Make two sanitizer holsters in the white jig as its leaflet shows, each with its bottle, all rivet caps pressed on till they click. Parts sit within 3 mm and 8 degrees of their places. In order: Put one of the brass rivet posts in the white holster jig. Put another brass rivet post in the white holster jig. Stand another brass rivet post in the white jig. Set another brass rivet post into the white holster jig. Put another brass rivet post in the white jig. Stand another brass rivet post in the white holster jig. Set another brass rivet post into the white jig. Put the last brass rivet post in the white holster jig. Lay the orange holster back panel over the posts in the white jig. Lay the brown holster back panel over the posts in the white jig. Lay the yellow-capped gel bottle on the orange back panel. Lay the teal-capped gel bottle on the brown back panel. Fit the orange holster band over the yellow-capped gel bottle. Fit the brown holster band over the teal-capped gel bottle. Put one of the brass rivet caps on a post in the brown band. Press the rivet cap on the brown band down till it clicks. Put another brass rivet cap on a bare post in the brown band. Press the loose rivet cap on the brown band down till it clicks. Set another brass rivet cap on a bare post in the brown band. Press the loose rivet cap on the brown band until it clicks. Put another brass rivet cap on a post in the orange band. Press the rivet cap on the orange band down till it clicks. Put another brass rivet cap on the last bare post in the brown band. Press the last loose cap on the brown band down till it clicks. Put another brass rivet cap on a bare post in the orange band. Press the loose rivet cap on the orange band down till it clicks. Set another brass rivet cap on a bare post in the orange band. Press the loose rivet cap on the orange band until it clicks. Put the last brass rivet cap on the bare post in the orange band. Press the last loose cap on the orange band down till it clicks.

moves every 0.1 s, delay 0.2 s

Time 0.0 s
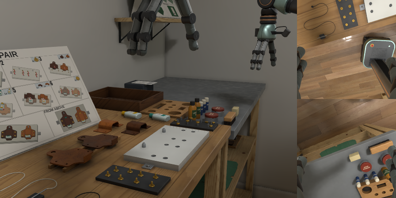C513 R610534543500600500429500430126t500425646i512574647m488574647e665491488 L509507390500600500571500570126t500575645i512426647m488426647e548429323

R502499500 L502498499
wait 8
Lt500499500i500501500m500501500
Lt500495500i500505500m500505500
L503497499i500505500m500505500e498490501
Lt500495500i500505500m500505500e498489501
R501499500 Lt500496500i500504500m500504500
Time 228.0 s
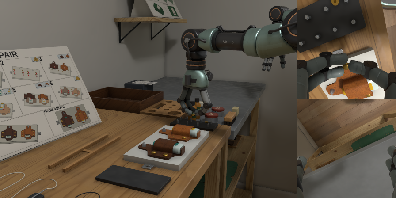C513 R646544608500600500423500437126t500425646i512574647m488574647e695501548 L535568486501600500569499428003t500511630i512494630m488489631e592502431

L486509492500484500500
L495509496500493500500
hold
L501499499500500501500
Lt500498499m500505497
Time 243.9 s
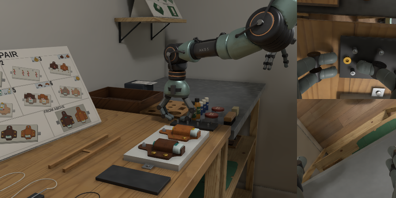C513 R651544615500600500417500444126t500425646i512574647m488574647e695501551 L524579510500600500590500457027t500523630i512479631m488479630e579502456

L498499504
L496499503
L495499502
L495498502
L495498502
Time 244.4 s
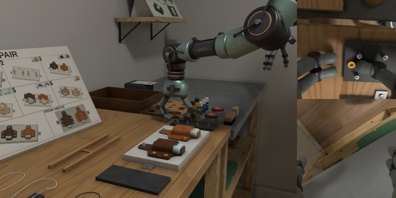C513 R651544615500600500417500444126t500425646i512574647m488574647e695501551 L523580513500600500590500457027t500523630i512479631m488479630e579501459

L496499502
L497499501
L498499501
L498499501
L498498501
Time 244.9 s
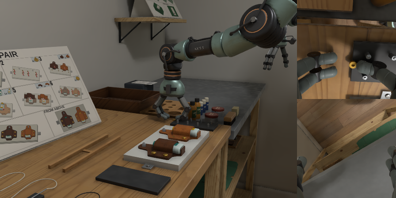C513 R651544615500600500417500444126t500425646i512574647m488574647e695501551 L520580514500600500590500457027t500523630i512479631m488479630e577499462

L497498501
L497499501
L496499502
L496498502
L496498502
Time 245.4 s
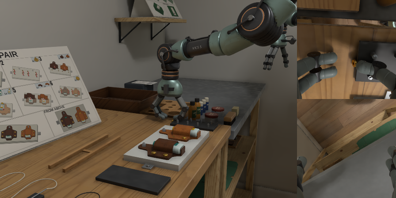C513 R651544615500600500417500444126t500425646i512574647m488574647e695501551 L518580515500600500590500457027t500523630i512479631m488479630e576498464

L496499502
L496499502
L496498502
L497498501
L498497501
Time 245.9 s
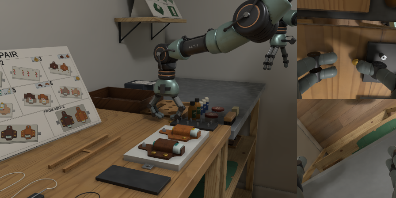C513 R651544615500600500417500444126t500425646i512574647m488574647e695501551 L515580516500600500590500457027t500523630i512479631m488479630e573496467

L499494500
L503489498
L508484495
L509485495
hold
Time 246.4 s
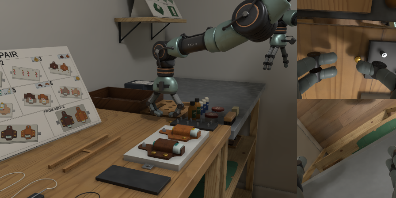C513 R651544615500600500417500444126t500425646i512574647m488574647e695501550 L515577517500600500590500457027t500523630i512479631m488479630e573495467

L502497500
hold
hold
hold
L502499498500517500500t500494499i500505499m500504500
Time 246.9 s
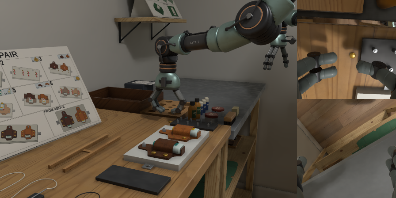C513 R651544615500600500417500444126t500425646i512574647m488574647e695501551 L516574516500600500590500457027t500523630i512479631m488479630e574497463

L503499497500535500500m500505500
L503499497500542500500t500495500i500505500
L502499498500543500500t500497500i500504500m500504500
L501499498500542500500
L502499498500543500500t500501500m500501500
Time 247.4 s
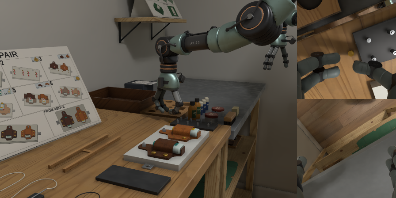C513 R651544615500600500417500444126t500425646i512574647m488574647e695501550 L517574515500600500560500420016t500517629i512484631m488484630e574498463

L502499498500542500500t500500499i500502499m500502499
L502499498500539501500t500501500i500501500m500501500
L502499498500525501500t500499500i500501500m500501500
hold
Lt500498500i500501500m500501500
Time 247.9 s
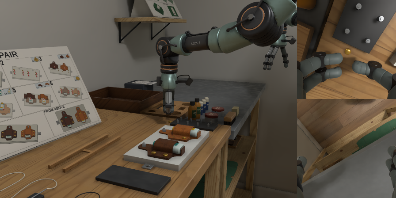C513 R651544615500600500417500444126t500425646i512574647m488574647e695501551 L517574514500600500489500401013t500517629i512486630m488486630e575498462

Li500499500m500500501
L501500500
L501506500
L500512499
L500512499
L501508500
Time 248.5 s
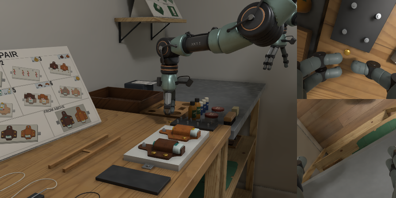C513 R651544615500600500417500444126t500425646i512574647m488574647e695501551 L517576514499600500487500401012t500515629i512486630m488486631e575498462

L502505500
L502505499
L501504499
L500503500
hold
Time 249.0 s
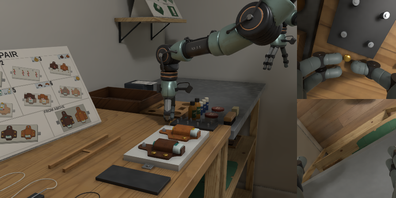C513 R651544615500600500417500444126t500425646i512574647m488574647e695501551 L517581514500600500487500401012t500515629i512486630m488486631e575498464

L501499499
hold
hold
Lt500496500i500504500m500505499
Li500505500
Lt500496500m500505499
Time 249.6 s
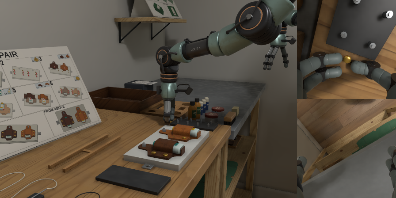C513 R651544615500600500417500444126t500425646i512574647m488574647e695501551 L517582514499600500487500401012t500515629i512486630m488486631e575497465

Lt500497500i500505500m500505500
Lt500501500i500500499
Li500501500m500502501
Lt500498498i500502498m500500499
Lt500497499i500503499
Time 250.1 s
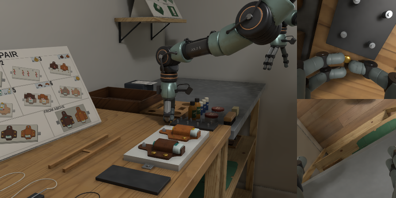C513 R651544615500600500417500444126t500425646i512574647m488574647e695501551 L517582514499600500487500401003t500512630i512489631m488493630e575497465

hold
L501497500
L501495499t500498499
L501487499
L502478498
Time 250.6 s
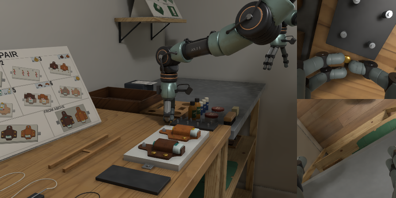C513 R651544615500600500417500444126t500425646i512574647m488574647e695501551 L517582515499600500487500401003t500511630i512489631m488493629e575497465

L501471494500497500500
L501470488500493499500
L501477477500487499500
L501486466500480500500
L500494454500472500500
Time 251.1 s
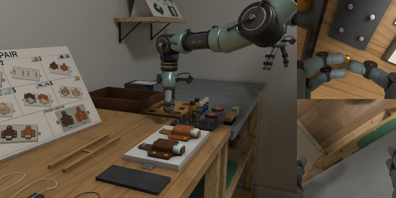C513 R651544615500600500417500444126t500425646i512574647m488574647e695501551 L517570512500600500492500400003t500511630i512489631m488493629e574498458

L500497447501465500500
L500499446501461500500
L500499446500460500500
L500499446500461499500
L501500447500463499500
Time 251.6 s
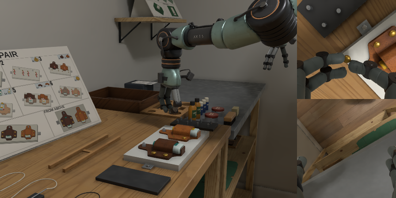C513 R651544615500600500417500444126t500425646i512574647m488574647e695501551 L517567488499600501544501410003t500511630i512489631m488493629e572495432

L501502452500470500500
L501505459500477500500
L501510474500486500500
L501514487500493500500
L502510497
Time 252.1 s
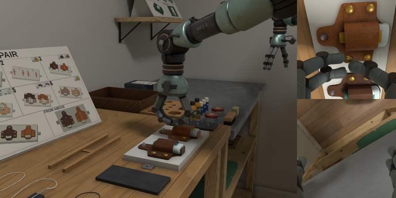C513 R651544615500600500417500444126t500425646i512574647m488574647e695501551 L517568464500600500585500448003t500511630i512489631m488493629e569479409

L501502500
hold
hold
L502501500
L502503501
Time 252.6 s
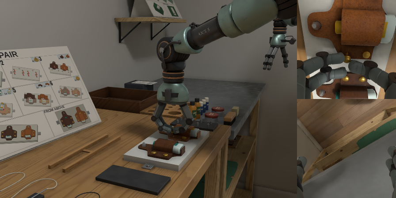C513 R651544615500600500417500444126t500425646i512574647m488574647e695501551 L517573459500600500590500456003t500511630i512489631m488493629e570481410

L502504501
L502504501
L501503500
L501502500
L501502499
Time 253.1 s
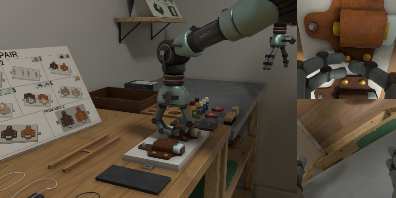C513 R651544615500600500417500444126t500425646i512574647m488574647e695501551 L517575459500600500590500456003t500511630i512489631m488493629e571483411

L501502499
hold
hold
hold
hold
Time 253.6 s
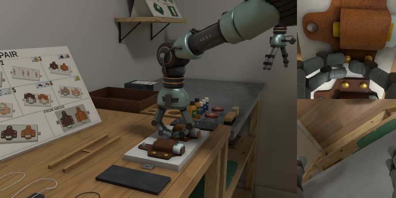C513 R651544615500600500417500444126t500425646i512574647m488574647e695501551 L517576459500600500590500456003t500512630i512489631m488493629e571484412

hold
Lt500499499i500502499
Lt500499500i500501500
Lt500501500i500499500m500499500
Lt500502500i500498500m500497500
Lt500504500i500496500m500496500
Lt500503500
Lm500496500
Lm500497501
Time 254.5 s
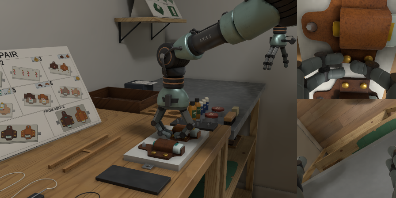C513 R651544615500600500417500444126t500425646i512574647m488574647e695501551 L517577459500600500590500456009t500514630i512487631m488490629e572484412

L502497500m500497501
L501493500
L500490501501499501500i500501500
L495491505503499506500
L490493509505500512500
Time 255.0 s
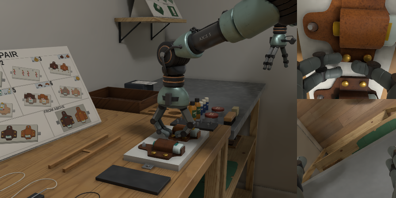C513 R651544615500600500417500444126t500425646i512574647m488574647e695501551 L517575459500600500590500456012t500515630i512485631m488487630e571483411

L487495511507500515500
L488497511507500514500
L493501507505500508500
L498506502502500503500
L500511500
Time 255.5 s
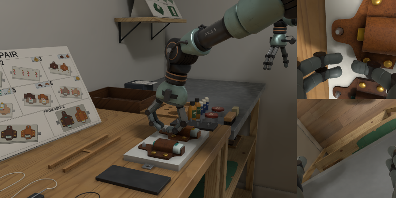C513 R651544615500600500417500444126t500425646i512574647m488574647e695501551 L510573464479597510588523458012t500516630i512486631m488486630e572480407

L500513500
L499517499t500500501
L498520499
L497520499t500503504
Lt500504506
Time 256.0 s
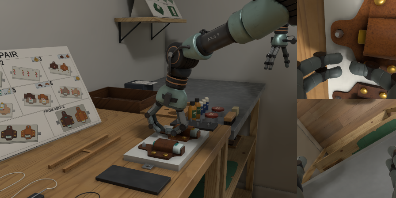C513 R652544615500600500417500444126t500425646i512574647m488574647e694501551 L510575465479597510587523457009t500512625i512486631m488486630e573484410

Lt500506507
Lt500506508
L497517499t500507509
L498507499t500507509
L499497499t500508508
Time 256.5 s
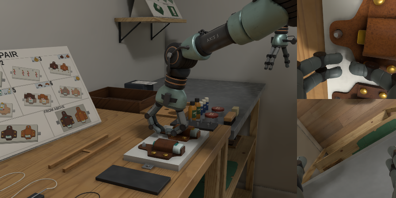C513 R652544615500600500417500444126t500425646i512574647m488574647e694501551 L510576465480598509588522457009t500512626i512486631m488486630e573485411

L500487499t500507506
L501479499
L503478499t500499498
L505484499t500496495
L503492500
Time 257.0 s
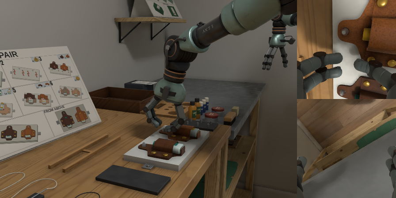C513 R650544615500600500417500444126t500425646i512574647m488574647e694501551 L509570465479597511588524458016t500520635i512486631m488486630e570478406

Lt500497497
hold
hold
L507495501499500499500t500504500i500495500m500495500
L514491503498500497500t500513501i500487500m500487500
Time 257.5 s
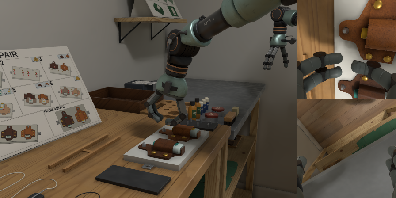C513 R651544615500600500417500444126t500425646i512574647m488574647e695501551 L510567465478597511587524458012t500515629i512486631m488486630e569474404

L518489505497500495500t500519503i500479504m500479504
L518489506497500494500t500519510i500475516m500475516
L517489507497500493500t500522515i500481514m500481514
L518489507497500492500i500488508m500489508
L518489506496500492500i500494503m500494503
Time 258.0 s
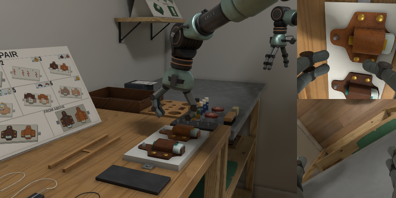C513 R651544615500600500417500444126t500425646i512574647m488574647e695501551 L517563467486599507589516457057t500536637i512461642m488461641e568472404

L518488506496500493500
L518489506497500494500
L516491504498500496500
L510494503
L504497500500500499500
